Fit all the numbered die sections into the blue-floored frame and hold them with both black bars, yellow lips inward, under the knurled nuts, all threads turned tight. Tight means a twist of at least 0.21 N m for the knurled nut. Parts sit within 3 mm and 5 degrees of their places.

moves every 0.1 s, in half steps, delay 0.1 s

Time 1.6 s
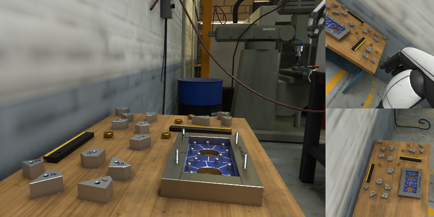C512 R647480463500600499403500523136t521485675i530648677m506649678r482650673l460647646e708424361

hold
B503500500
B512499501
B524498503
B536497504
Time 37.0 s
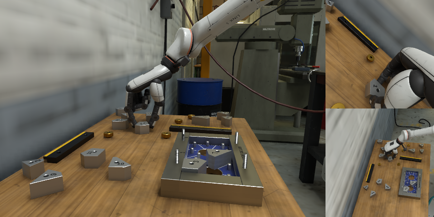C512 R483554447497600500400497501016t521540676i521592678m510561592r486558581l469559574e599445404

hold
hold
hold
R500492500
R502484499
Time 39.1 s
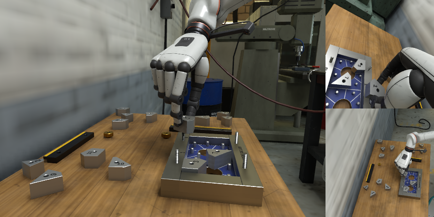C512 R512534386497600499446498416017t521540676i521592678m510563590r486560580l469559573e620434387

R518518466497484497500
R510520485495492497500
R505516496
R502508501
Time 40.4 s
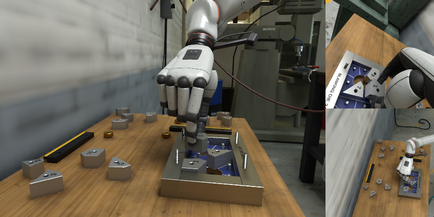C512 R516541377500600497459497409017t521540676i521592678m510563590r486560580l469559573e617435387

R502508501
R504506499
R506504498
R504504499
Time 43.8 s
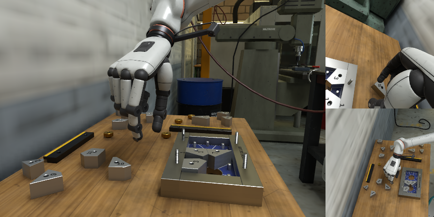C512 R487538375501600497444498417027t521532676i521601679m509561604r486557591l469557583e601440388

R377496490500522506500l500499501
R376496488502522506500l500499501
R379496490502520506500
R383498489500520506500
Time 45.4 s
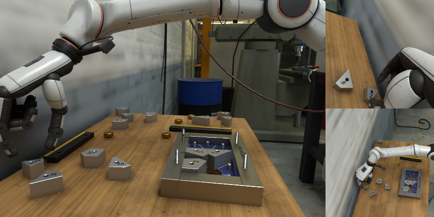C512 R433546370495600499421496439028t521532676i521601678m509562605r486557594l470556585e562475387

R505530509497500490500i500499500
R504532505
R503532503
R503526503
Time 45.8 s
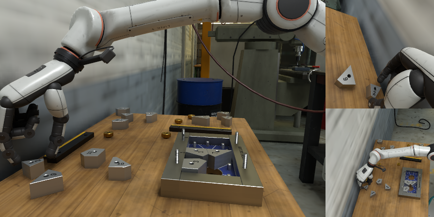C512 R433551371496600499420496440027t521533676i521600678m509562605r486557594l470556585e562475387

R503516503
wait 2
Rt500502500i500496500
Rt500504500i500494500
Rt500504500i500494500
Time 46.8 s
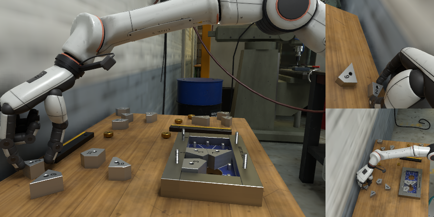C512 R433554371495600499420496440018t521539677i522593679m509562605r486557594l470556585e562475387

Rt501505499i501491498m500500498r500500498l500500499
Rt501511497i502486496m500499495r500500496l500500496
Rt501515496i502484496r500500496l501500496
Rm500500495r500500496l501501496
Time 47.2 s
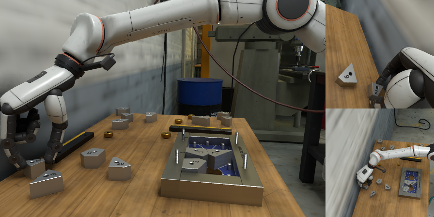C512 R433554371495600499420496440016t522539677i522590678m509562602r486557591l470556582e562475387

Rt501516496m500500495r500500496l501501496
Rr500500496
Rm500500496r500501496l500501497
Rm500500496r500501496l500501497
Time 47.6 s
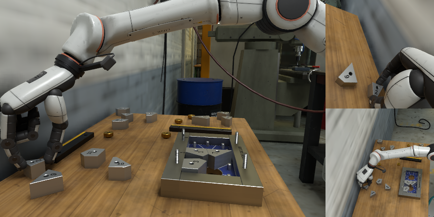C512 R433554371495600499420496440016t522539676i522590678m510562597r486557586l470557578e562475387

hold
Rm500500496r499501496l500501497
R504500501
R504490501m500501497r499501497l500501498
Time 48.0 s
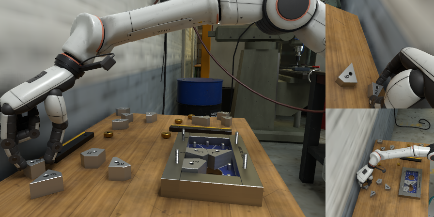C512 R433554371495600499420496440016t522539676i522590678m510562592r486558582l469558574e562475387

R505474503m499502498r500502498
R509448504496500493500
R515424502496504495500
R535430501498510494500
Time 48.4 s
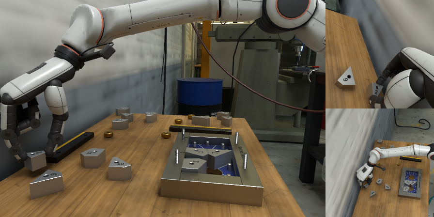C512 R434547371497600497419496441017t522539676i522590678m509564589r486560580l469559573e562475387

R556448499499518496500
R568458500499522498500
R577470502501526498500
R585486501501530498500
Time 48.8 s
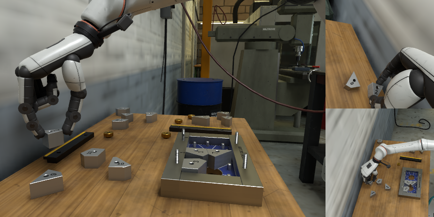C512 R445536371498600497412497453017t522539676i522590678m509564589r486560580l469559573e574459386

R591494500499532498500
R603496499499536498500
R612498500501540498500
R610498501501540498500
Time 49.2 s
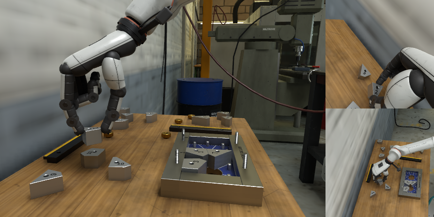C512 R466535370498600496402497479017t522539676i522590678m509564589r486560580l469559573e596443382

R599498500501536498500
R595500499503534495500
R596500501503534495500
R596498501501534498500
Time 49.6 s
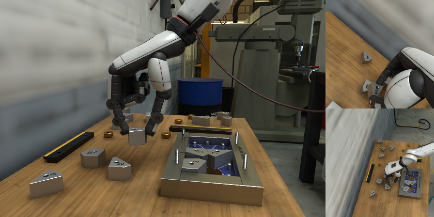C512 R488535370497600497400497507017t522539676i522590678m509564589r486560580l469559573e618434380

R598498500501534498500
R598498500501536496500
R585504501501532496500
R558512501503520495500
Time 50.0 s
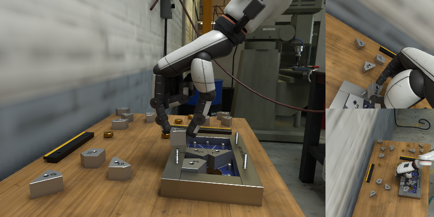C512 R508535370496600497406497534017t521539676i522590678m509564589r486560580l469559573e638432381

R532520502503512495500
R511518501t500515497r499501499
R504514501
R500506500
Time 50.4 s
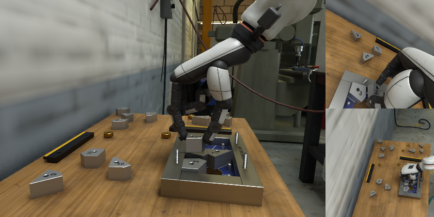C512 R515539370497600498409498541017t521539676i522590678m509564589r486560579l469559573e642432382

hold
hold
hold
R501498502
R496500501502500499500
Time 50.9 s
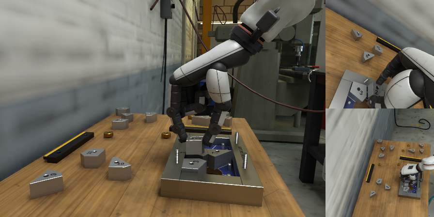C512 R514540370498600499409499541017t521539677i522590678m509564589r485561579l469559573e641432382

R492502502504502499500
R492502500504502501500
R496502501
hold
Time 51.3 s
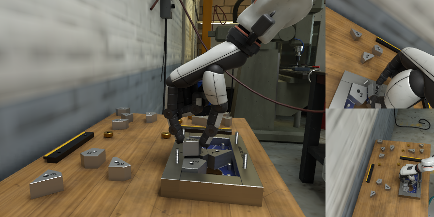C512 R513540370498600501409498542017t521539677i522590678m509564589r485561579l469559573e639432381

R502504501
R502508501
R504508501
R506506500
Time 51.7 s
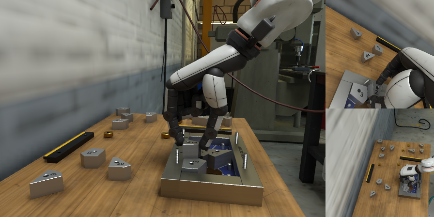C512 R513542370498600501409498542017t521539677i522590678m509564589r485561579l469559573e638432381

R508504498
R506504498
R502506501
R501508502
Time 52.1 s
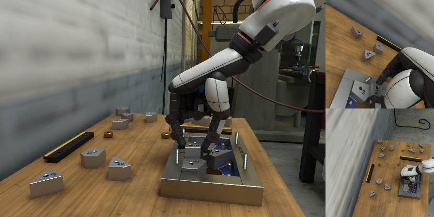C512 R514543370498600501409497542017t521539677i522590678m509564589r485561579l469559573e638432381

R501508502
R501508502
R501510502
R501508502
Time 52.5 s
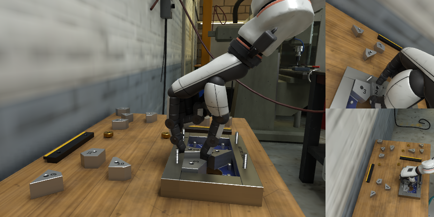C512 R514546370498600501409498542017t521539677i522590678m509564589r485561579l469559573e637432381

hold
R502498499
hold
hold
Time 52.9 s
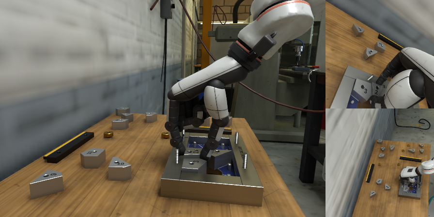C512 R514547370498600501409497542017t521539677i522590678m509564589r485561579l469559573e636432381

Rt501509498i501491498
R502496501t500502500i500498500
R501494502t500499500i500501500
R501492502t500498500i500501500
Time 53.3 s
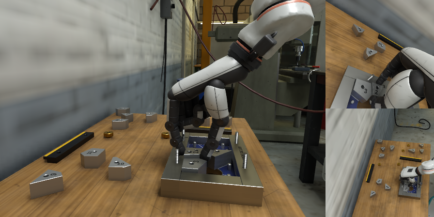C512 R514547370498600501409497542018t521539677i521592679m509564589r485561579l469559573e636432381

R502486501t500498500i500502500
R502478501500502500500t500495500i500506500m500498504r500499502l501498503
R495464504500506500500t501491500i500511500m500497506r500499505l501497504
R483458507499512498500t501489500i500512499m500499511r501496507l501498508
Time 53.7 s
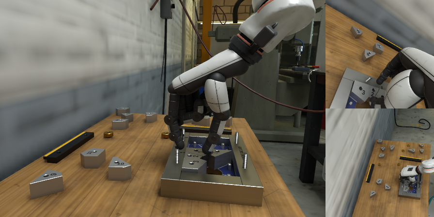C512 R514543370497600501410497543023t521535677i522596679m509563591r485560581l469558574e638432381

R459468511499524498500t501493500m500500509r500498508l501499506
R436486517500540500500t500497500m500501509r500500506l500500505
R417496521500552500500m500500505r500500506
R407498523500560500500m500500503r500500503l500500502
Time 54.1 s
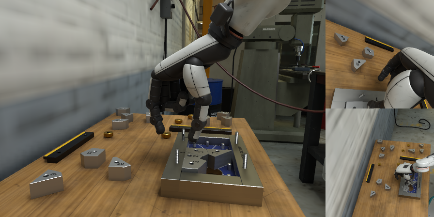C512 R503537373498600501422498563037t521526677i522606678m509562603r486558590l469556582e630433379

R403498525502562499500r500500503l501500502
R407498525502560499500m500500501r500500502
R413498524502554501500l501499501
R421500522502548501500
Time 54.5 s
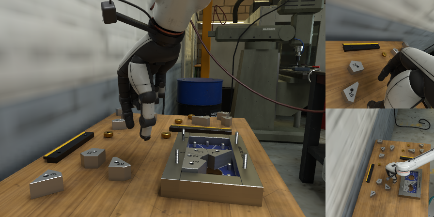C512 R483537378500600501458499591037t521526677i522606678m509562605r486557594l470556584e602440373

R431500519502544501500
R435500520502542501500
R441502518501538502500
R447510517501534502500
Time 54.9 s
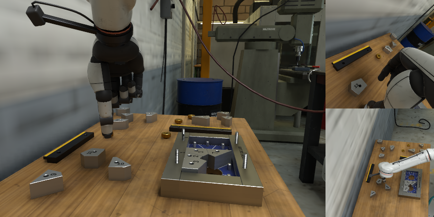C512 R467537382500600502490498600037t521526677i522606678m509562605r486557594l470555584e580455369

R460518513500526500500
R478534510500514500500
R491540507501506502500
R499532504
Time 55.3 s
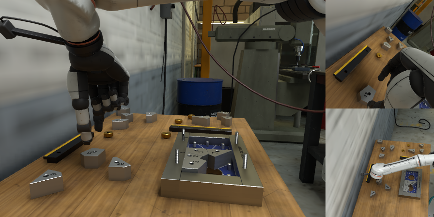C512 R460543384501600502507498600037t521526677i522606678m509562605r486557594l470555584e566471368

R501518502
hold
hold
hold
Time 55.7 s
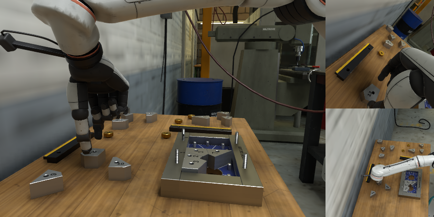C512 R460547384500600502507498600037t521526677i522606678m509562605r486557594l470555584e565472368

R502506501t500501500i500499500
R502516499
R502522499502500499500
R502524499
R502522501
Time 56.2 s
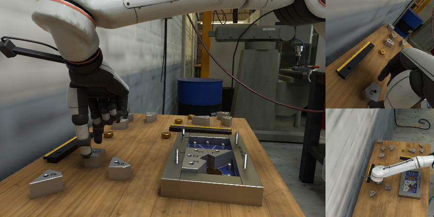C512 R460550384500600502507498600036t521527677i522606678m509562605r486557594l470555584e564473367

R503516503
R503506503
R502500501
hold
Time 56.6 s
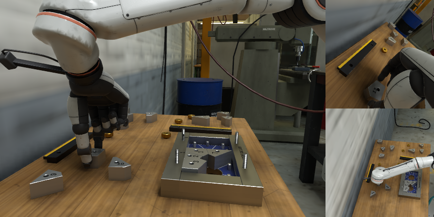C512 R460554384500600503507497600036t521527677i522606678m509562605r486557594l470555584e564474367

hold
Rt500504500i500498500
Rt500506500i500496500
Rt500506500
Rt500505500i500496500
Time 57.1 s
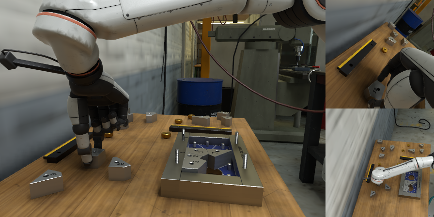C512 R460554384500600503507497600030t521531677i522603678m509562605r486557594l470555584e564474367

Rt500505500i500496500
Rt500500499i500496500
Ri499496500
Rt500506499i500497499r500500499
Rt501516497i501488497m500500496r500501496l500501497
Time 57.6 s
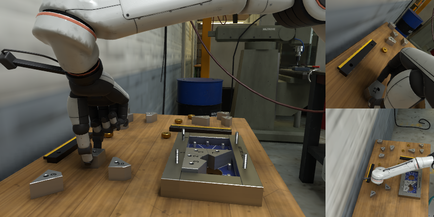C512 R460554384500600503507497600027t521533676i522600678m509562605r486557594l470555584e564474367

Rt502525495i503480495m500499495r500500496l501500496
Rt502526493i503477494r500500496l501501496
Rm500500495r500500496l501501496
R502494501m500500495r500500496
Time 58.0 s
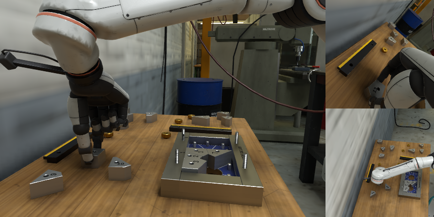C512 R460554384500600503507497600022t521536676i522599678m509561601r486557590l470556581e564474367

R502484501t502524494r500501496l500501497
R503470503m500500496r500501496l500501497
R507444504m500500496r499501496l500501497
R518426505
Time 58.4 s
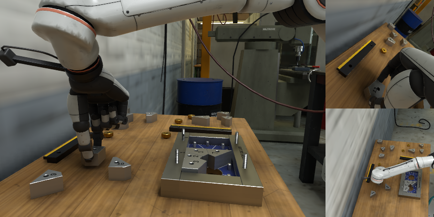C512 R460551384500600503507497600022t521537676i522599678m509561595r486558585l470558576e564473367

R544422509m500501497r499501497l500501497
R570434514
R588458519m500502498r500502498l500501498
R599478521
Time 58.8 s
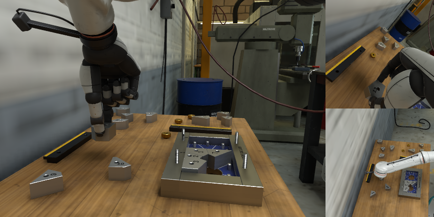C512 R468537386500600503507497600023t521537676i522599678m509562591r486559581l469559573e574461369

R612490523m500502498r500502499
R623494526499502496500
R630496527
R630498527
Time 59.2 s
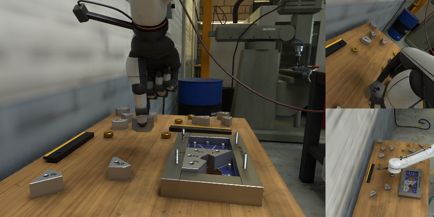C512 R491534390499600502507498600024t521537676i522599678m509564589r486561580l469559572e595444373

R625498526
R625498526
R617498526
R601498522
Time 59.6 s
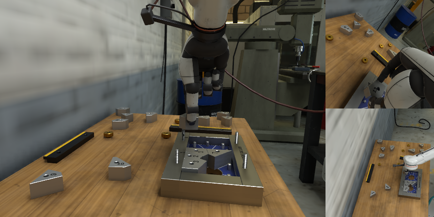C512 R519534396499600502507498600024t521537676i522599678m509564589r486561580l469559572e619434378

R577506516
R548516510
R522520504
R506518500
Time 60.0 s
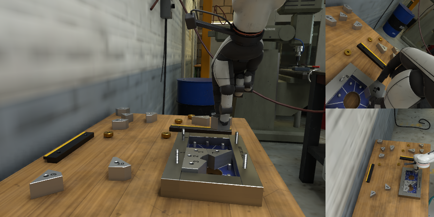C512 R536536399500600502507498600024t521537676i522599678m509564589r486561580l469559572e634432380

R502512499
hold
hold
hold
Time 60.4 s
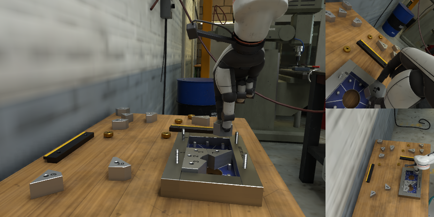C512 R537539399501600502507498600024t521537676i522599678m509564589r486561580l469559572e633432380

R500500500
R498504501
R498506499
R498506499499502502500
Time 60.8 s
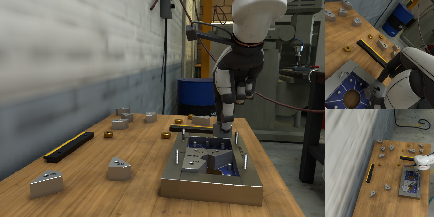C512 R536540399501600502507498600024t521537676i522599678m509564589r486561580l469559572e632432380

R500506500
R502506501
R502506501
R500506500
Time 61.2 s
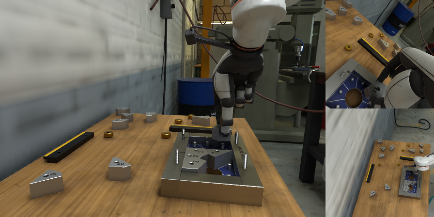C512 R536542399500600502508498600024t521537676i522599678m509564589r486561580l469559572e631432380

R500506500
R502504501
R503506503
R503506503
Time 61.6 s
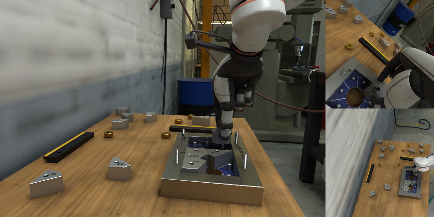C512 R536544399500600502508498600024t521537676i522599678m509564589r486561580l469559572e630432380

R502506501
R502506501
R502506501
hold
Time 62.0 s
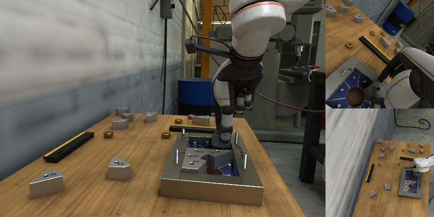C512 R536546399500600502508498600024t521537676i522599678m509564589r486561580l469559572e629433379

hold
hold
R502498499t501512498i501488498
R502496499t500501500i500499500
Rt500499500i500501500
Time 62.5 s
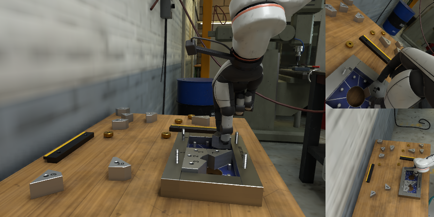C512 R536547399500600502508498600025t521536677i521599678m509564589r486561580l469559572e629433379

R501492502t500499500i500501500
R501484502t500497500i500503500m500500501r500500501l500500501
R502476501t500493500i500505500m500499507r500498506l500499502
R504466507i500503500m500499508r500498505l501497507
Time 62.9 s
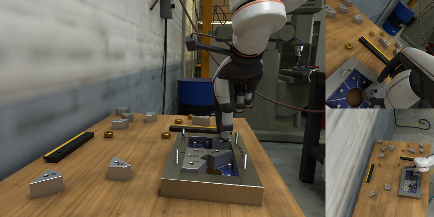C512 R536544399500600502508498600028t521534677i521602678m509564589r486561580l469559573e630432380

R508460521m500500508r500498509l501498504
R515468546500504500500m500500508l501498507
R520484573500508500500m500499507r500499507l501499506
R527496598502512499500m500498506r500500503l501499506
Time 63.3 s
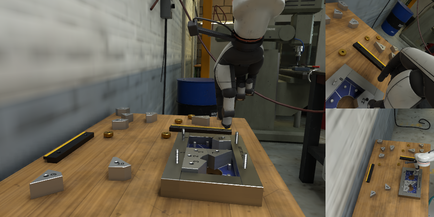C512 R538537406500600501510499599033t521529677i522604678m509563601r486558590l469556580e635432381

R533498613502514499500m500500502r500500503
R537498619502514499500m500500502r500500501
R537500620504514499500
R535500621506514498500
